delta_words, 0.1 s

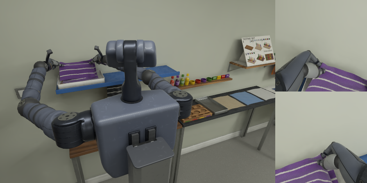R -355 374 1238, -85 48 23, 14 -23 96, 0, tips 14 41 125, 16 53 126, 6 45 62, -10 43 56, -22 42 51. L -548 372 1165, 48 47 74, 74 23 -63, 0, tips 15 -40 125, 16 -52 126, 7 -45 63, -10 -43 56, -22 -42 51. Base. Camera 1816, 0 45 89, 100 1 0

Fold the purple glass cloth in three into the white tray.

R left 5 up 1 away 12 tipaway 1 tipleft 1 open 1t501511496i502489496m500500500r500500500l500500500 L left 5 up 1 away 12 tipaway 2 ccw 1t501488497i502511496m500500500r500500500l500500500 B500500500
